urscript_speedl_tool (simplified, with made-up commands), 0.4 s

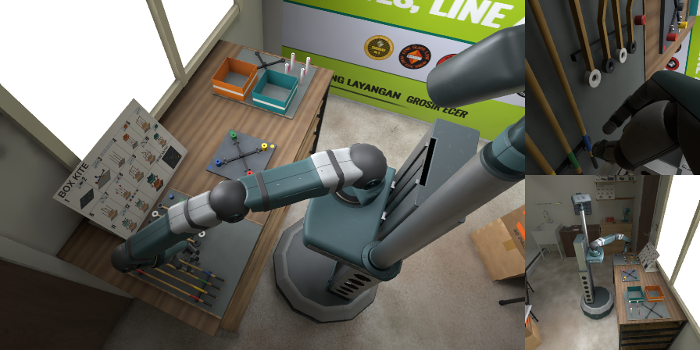R -256 1014 217, 53 73 -42, 39 23 89, 4, tips 15 33 125, 16 60 125, 6 44 75. Base. Camera 1076, -3 88 48, 100 3 0

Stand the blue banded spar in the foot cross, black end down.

speedl(in_tool([0.001, -0.002, 0.000, 0.00, 0.00, 0.00]), a=5)
rq_move(243)
set_thumb([0.000, 0.000, 0.000])
set_index([0.000, 0.000, 0.000])
set_middle([0.000, 0.000, 0.000])
set_base([0.000, 0.000, 0.000])
